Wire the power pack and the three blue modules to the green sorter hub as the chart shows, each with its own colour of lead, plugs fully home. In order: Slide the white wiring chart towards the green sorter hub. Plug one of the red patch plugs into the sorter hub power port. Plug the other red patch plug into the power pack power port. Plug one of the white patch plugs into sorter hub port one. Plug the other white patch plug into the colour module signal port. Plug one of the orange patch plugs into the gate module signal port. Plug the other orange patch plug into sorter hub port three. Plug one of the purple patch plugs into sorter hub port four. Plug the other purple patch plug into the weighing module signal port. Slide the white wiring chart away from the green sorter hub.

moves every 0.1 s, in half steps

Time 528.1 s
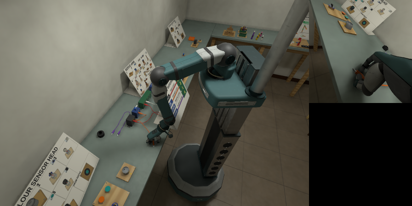C544 R497763414501600492401500486002t519534606i519557607m507545562e506625421

R500506500t501517491i503485492
Rt502519489i504483490
Rt502521488i504482488
Rt502523486i504480486
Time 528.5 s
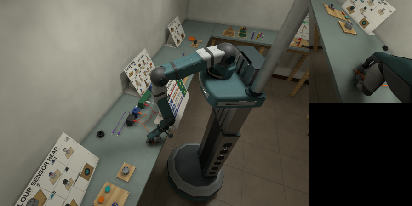C544 R497763414501600492401500486001t518534606i519557607m507545562e506625421

hold
R500502500i504480486
R499482503
R496460508501504496500
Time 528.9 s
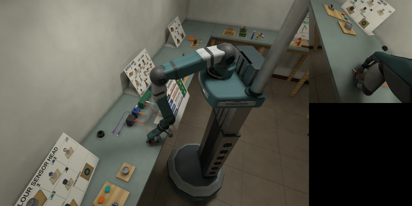C544 R497761414502600492401501486001t518535607i519557608m507545562e506623421

R487450525501512485500t502519487i503483488
R477454546501522472500t501515490i502486491m500501498
R469460565501532460500t501512492i502489494
R465464577501538453500t501514491i502488492m500500499
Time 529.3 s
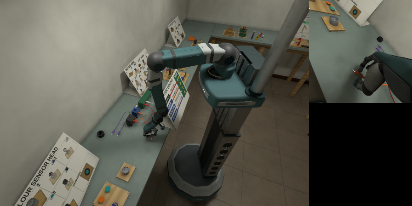C544 R493751424522597490403523504001t518535607i523556608m507546561e503608429

R463466586499540452500t501516490i500486491m500500501
R468468593497544454500t503518488i500484488
R472470604497550459500t504521487i503482487m500500501
R479474614494556464500t504523485i504480485
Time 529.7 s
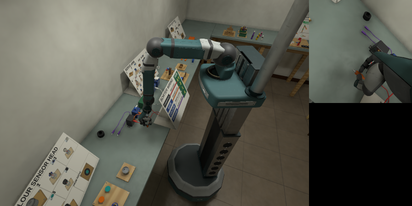C544 R487745443545586475421551534001t517535607i519556608m507546562e502598446

R491480623494562475500
R500484626495568485500t504523484
R511488627497572497500
R519492626499572504500
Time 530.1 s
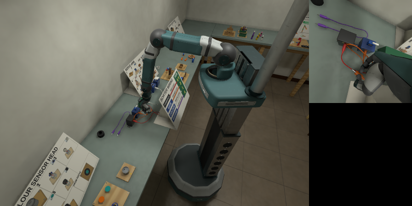C544 R488741468533581452451558565001t518534608i519554605m507545562e506596467

R525496626501572510500t504524482i504483489
R529500623502572512500t503521485i503486493
R532504620504572511500t502519488i503485491
R536510619501570510500
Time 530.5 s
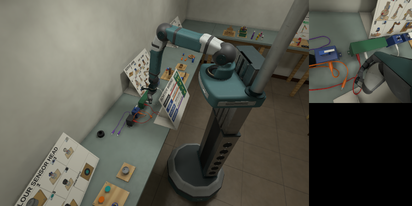C544 R492741493499583445487555583000t519541605i520550605m507545562e515596486

R541520617500568506500t502519487i504483489
R546530613499564504500i504483488
R534526575499542503500t503520486i504483488
R515512533500518500500t503518487i504485489m500500499
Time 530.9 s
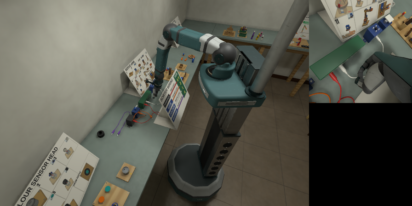C544 R498746512477582448516556581000t518541605i520549606m507545562e524601500

R503502508500504500500t502514490i503488492m500501498
Rt501510493i502492495m500501497
Rt500505496i501497498
R500488500t500503497i501499499m500499500
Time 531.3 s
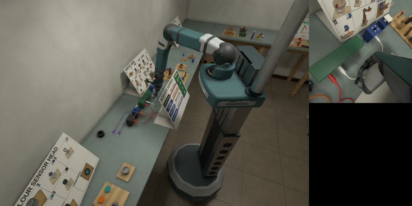C544 R499746512477582448517556581000t518540605i520550605m507546559e525601500

R499464496499502498500t500495499i500508501m500498506
R498456488494508496500t499486502i498517503m500498511
R497468478491518491500t499484502i498519503
R494490464485530486500t499488502i497513501m500500506
